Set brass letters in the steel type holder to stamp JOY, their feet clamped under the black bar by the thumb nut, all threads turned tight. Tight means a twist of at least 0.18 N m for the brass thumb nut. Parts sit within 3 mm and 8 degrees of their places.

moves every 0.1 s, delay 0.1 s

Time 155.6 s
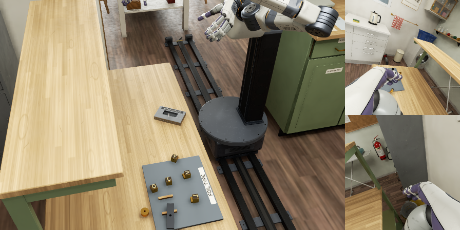C542 R452683669481564425405506530096t515488623i521606624m504606625r487607622l472604602e497692769 L528647538416552486483498598096t515512623i521394624m504394625r487393622l472396602e640651553

hold
B500502499
B500508497
B499516494
B499525490
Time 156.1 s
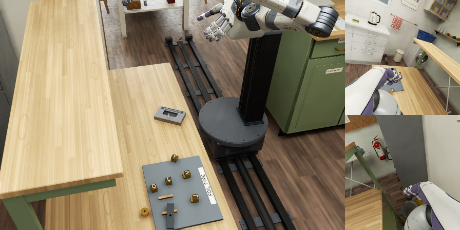C542 R452683668480563425405506530096t515488623i521606624m504606625r487607622l472604602e498692768 L527647537416552486483499599096t515512623i521394624m504394625r487393622l472396602e640651552

B499533487
B498540485
B497547482
B496552480
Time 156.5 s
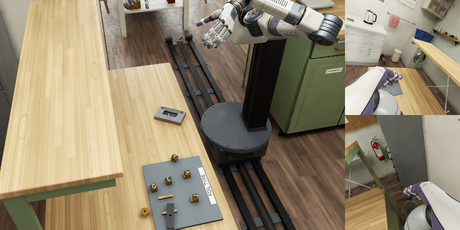C542 R455683659477564426406506534096t515488623i521606624m504606625r487607622l472604602e505692759 L525647525415552490487499599096t515512623i521394624m504394625r487393622l472396602e638651537

B494558478
B493561477
B493564475
B491568473
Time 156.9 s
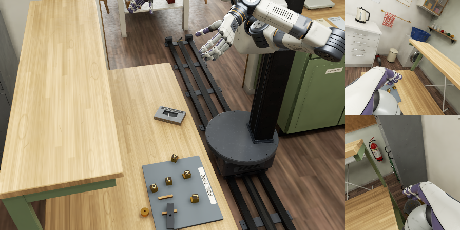C542 R463682642471564428409506541096t515488623i521606624m504606625r487607622l472604602e520692735 L521647502415552497495499600096t515512623i521394624m504394625r487393622l472396602e634651503

B488568473
B487568473
B486567474
B485567474
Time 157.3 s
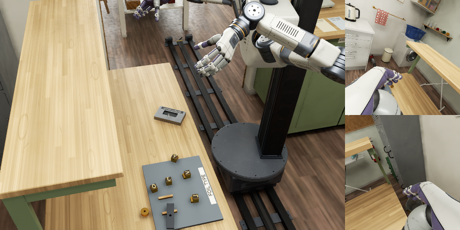C542 R470682626466564431412506548096t515488623i521606624m504606625r487607622l472604602e532692718 L519647483415552503502498600096t515512623i521394624m504394625r487393622l472396602e631651480

B485563475
B483560476
B483555478
B485549480
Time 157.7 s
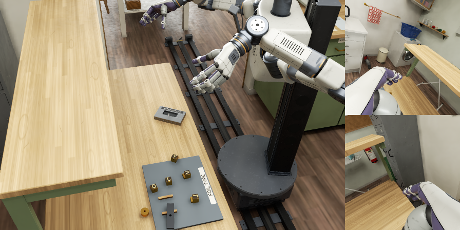C542 R479682607461564434417506555096t515488623i521606624m504606625r487607622l472604602e551692691 L516647460415552510511498599096t515512623i521394624m504394625r487393622l472396602e627651444

B486544482
B487537485
B489530488
B492522491
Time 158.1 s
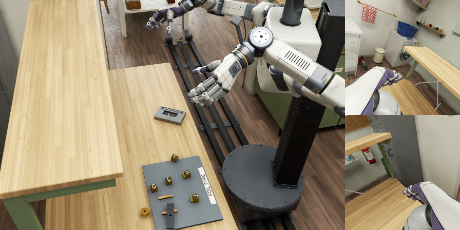C542 R485682597457564436419506559096t515488623i521606624m504606625r487607622l472604602e560692677 L514647448416552514515498599096t515512623i521394624m504394625r487393622l472396602e625651427

B494515493
B497508497
hold
hold
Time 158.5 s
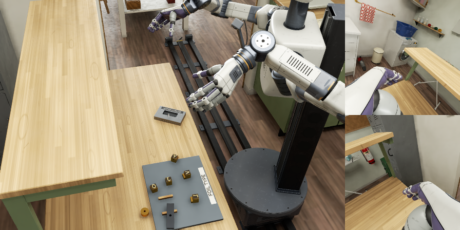C542 R486682594457564436420506560096t515488623i521606624m504606625r487607622l472604602e562692674 L514647445416552515517498599096t515512623i521394624m504394625r487393622l472396602e624651423

hold
hold
hold
hold
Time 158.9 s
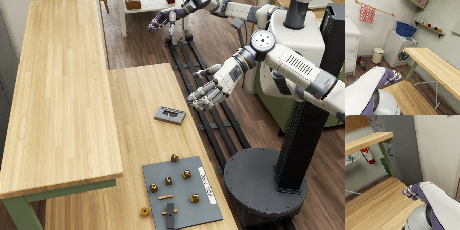C542 R486682595457564436420506560096t515488623i521606624m504606625r487607622l472604602e562692674 L514647446416552515517498599096t515512623i521394624m504394625r487393622l472396602e624651423

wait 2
Lm500502500
Li498500500m500519499r500511501l500502501
Li496500500m500544485r500542494l502524507
Li495500500m502555462r502563467l506554496
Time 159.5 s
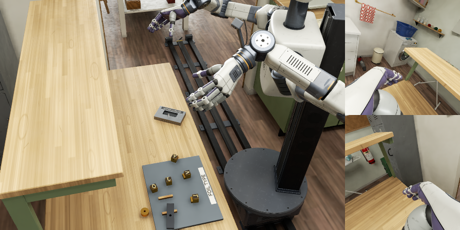C542 R486683594457564436420506560096t515488623i521606624m504606625r487607622l472604602e562692674 L514647446416552515517498599096t515512623i520394624m504406625r487400622l472398603e624651423

Lm502541456r503551448l507561468
Li498500500m502517469r502523457l505539455
Ll501511465
Lm500501494l500500486
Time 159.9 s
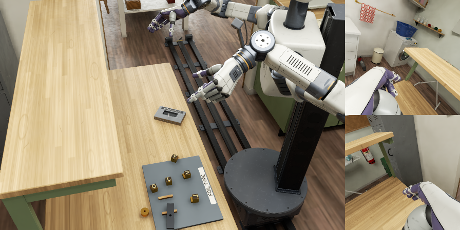C542 R486683594457564436420506560096t515488623i521606624m504606625r487607622l472604602e562692674 L514647446416552515517498599072t515512623i516395624m506456579r490460572l479463570e624651423

Lt500499500i500501500m500500496r500499495l500499494
L497506499500501499500t500488501i500511501
L493515496499504498500t500486501i500512501
L487527493499508495500t500485501i500515501
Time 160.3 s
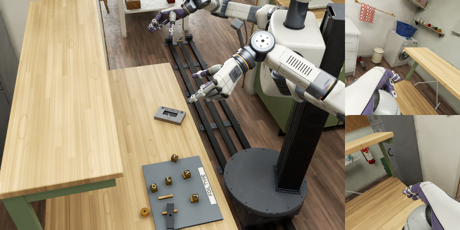C542 R486682595457564436420506560096t515488623i521606624m504606625r487607622l472604602e562692674 L513648446416552515517498599067t515509624i516399625m506456575r490460567l478461561e624651422

L482539489498512492500t500487500i500514500
L478547487497516490500i500507500
L475552486495519489500t500489500i500509500m500500498r500500499l501499499
L475553486493521488500t500495500i500504500m500500499r500501500
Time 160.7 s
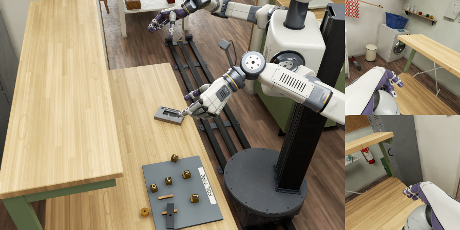C542 R486682594457564436420506560096t515488623i521606624m504606625r487607622l472604602e562692674 L505667441429563530537499593039t515490624i516416625m506456575r490459566l478461560e624656421

L474554486492523487500t500494500i500507500
L473554486491523487500t501483497i501518497m500500498r500500497l500500498
L473554487490523488500t500497500i500505500m500501500r500500499l500501500
L473555488489523489500t499505500i499494500m500500501r500500501
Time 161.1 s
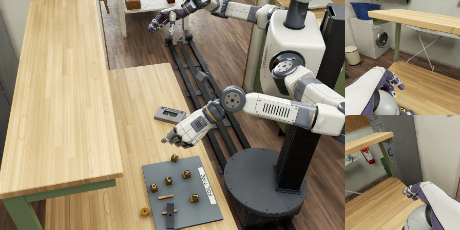C542 R486682594457564436420506560096t515488623i521606624m504606625r487607622l472604602e562692674 L495691436455579541566499575019t516477623i516431624m506456573r490460565l479461558e613659418

L474554488489522491500t499510501i499489501m500500502r500500502
L477554489489520493500l500500501
L480552491490517495500
L485547494492512496500
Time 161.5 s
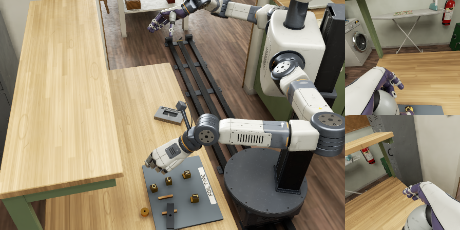C542 R486683594457564436420506560096t515488623i521606624m504606625r487607622l472604602e562692674 L485714431478590538586499550032t515485624i515421625m506456574r490460566l478461560e598667416

L491541496495507498500
L496532498497504500500
L499523499
L500513499
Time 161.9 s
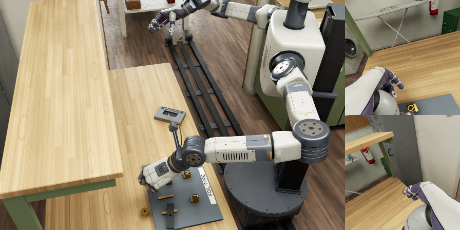C542 R486683594457564436420506560096t515488623i521606624m504606625r487607622l472604602e562692674 L482730430485593535591500541032t515486624i515421625m506456574r490460566l478461560e593671416

hold
L500501500
hold
Lt500498500i500501500
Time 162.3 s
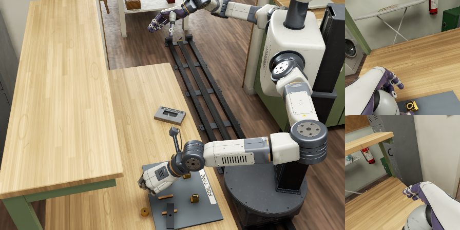C542 R486682594457564436420506560096t515488623i521606624m504606625r487607622l472604602e562692674 L482733429484593534591500541032t515486624i515421625m506456574r490460566l478461560e592671416

L501503502t500494500i500505500
L503509504
L503514504500499499500i500504500
L502515503t500496500i500504500
L501513502i500504500
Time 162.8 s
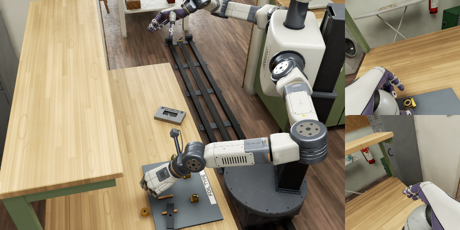C542 R486682594457564436420506560096t515488623i521606624m504606625r487607622l472604602e562692674 L482737430484593534591500542025t515481624i515425625m506456574r490460566l478461560e592671416

L501509501t500497500i500504500
L500505500t500496500i500504500
Lt500496500i500504500
Lt500496500i499504500
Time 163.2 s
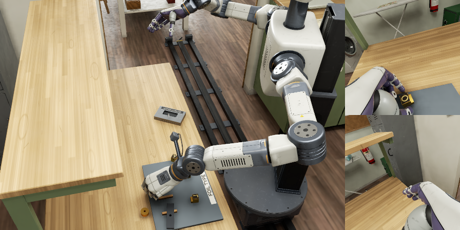C542 R486682594457564436420506560096t515488623i521606624m504606625r487607622l472604602e562692674 L483741431485593534591500542018t515476624i515430625m506456574r490460566l478461560e591672416

Lt500496500i499504500
Lt500496500i500504500
Lt500496500i500505500
Lt500496500i501505500
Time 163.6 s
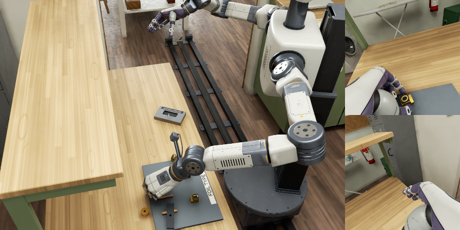C542 R486682594457564436420506560096t515488623i521606624m504606625r487607622l472604602e562692674 L483741431485593534591500542011t515471624i515435625m506456574r490460566l478461560e591672416

Lt500496500i500505500
Lt500501500i500501500
Lt501495498i501505498m500500499r500500499l501500499
L500499500t501489497i502510497m500500497r500500497l501500497
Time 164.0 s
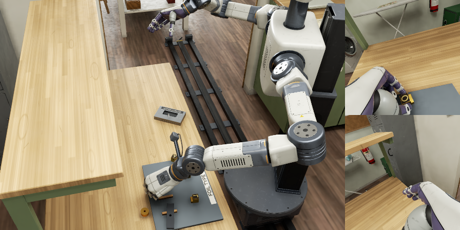C542 R486683594457564436420506560096t515488623i521606624m504606625r487607622l472604602e562692674 L483741431485593534591500542008t515470624i515438625m506456574r490460566l479461560e591672416

L500496500t501485496i502513496
L500491500m500500497r500500497l501500497
L501488500i502514495m500500497r500500497l501499497
L500485500m500500497r500500497
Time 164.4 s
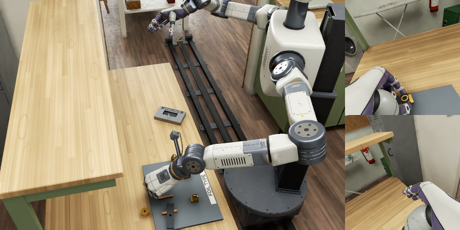C542 R486683594457564436420506560096t515488623i521606624m504606625r487607622l472604602e562692674 L483738431485593534591500542006t515468624i516438625m506456570r490460562l479461556e592671416

L500483500m500500497r500500497l500500498
L500487500t502486496m500500497r500500497l500500498
L500494500
Lm500500497r500499498l500499498
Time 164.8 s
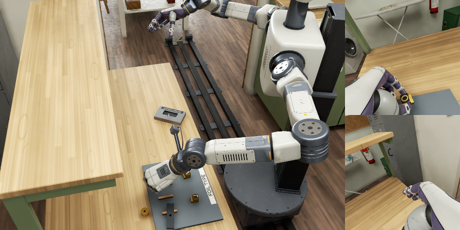C542 R486682594457564436420506560096t515488623i521606624m504606625r487607622l472604602e562692674 L483733431485593534591500542006t515468624i516439625m506456567r490460559l479460553e593670416

hold
Lm500500497r500499498
L502498508500496500500
L504494522500491500500m500499498r500499499l500499499
L506494533501485501500e500502500
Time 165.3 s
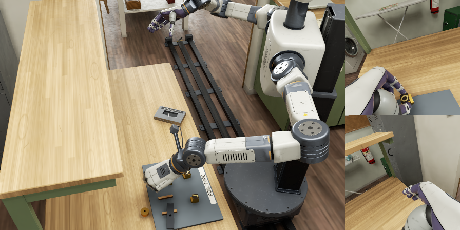C542 R486683594457564436420506560096t515488623i521606624m504606625r487607622l472604602e562692674 L483733432484593534590499544006t515468624i516439625m506456564r490459557l479460552e593670416

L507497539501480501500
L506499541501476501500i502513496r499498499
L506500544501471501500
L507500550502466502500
